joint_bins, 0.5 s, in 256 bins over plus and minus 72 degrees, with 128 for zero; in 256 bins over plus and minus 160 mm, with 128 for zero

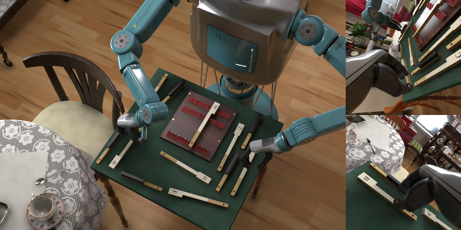R joints 79 17 -80 75 44 -115 143, 575 -184 868, 13 2 -99, 1 -100 -1, 22, tips 15 28 124, 21 66 126, 4 65 126. L joints 53 75 -55 120 82 -38 -39, 481 262 915, 41 2 -91, -32 94 -12, 21, tips 15 -29 124, 21 -65 125, 4 -65 125. Torso joints 271. Base. Camera 1136 395 2406, -40 -27 -87, -50 87 -4

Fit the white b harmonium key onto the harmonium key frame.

128 128 128 127 128 128 130 58 128 128 128 128 128 128 128 128 128 128 128 128 128 128 128 128 58 128 128 128 128 128 128 128 128 128 128 128 128 128
